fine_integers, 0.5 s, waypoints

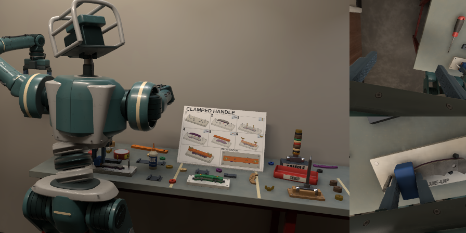R 252 56 849, 1 0 -100, 3 -100 0, 30. L 367 431 1155, 0 0 -100, 0 -100 0, 110. Base. Camera -1151 -572 1388, 96 20 -21, 21 -98 5
25155,5616,84869,-31411,-504,-177,2957,36731,43066,115537,-31411,-17,-7,11000,0,0,0

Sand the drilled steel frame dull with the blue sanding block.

25457,-5458,84671,-31383,-528,-231,2099,36763,43050,115538,-31417,-17,-6,11000,-4,-9,-1
